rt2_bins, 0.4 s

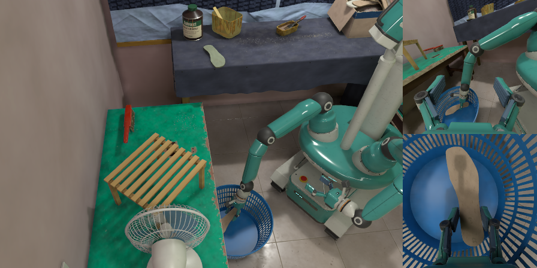R 621 -224 95, 41 -1 -91, -3 -100 0, 46. L 440 59 582, -5 -100 -7, -96 7 -27, 96. Camera 1303 364 1752, -42 -52 -74, -77 64 -1

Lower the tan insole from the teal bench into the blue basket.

0 127 131 88 128 124 111 151 128 128 128 128 128 128 0
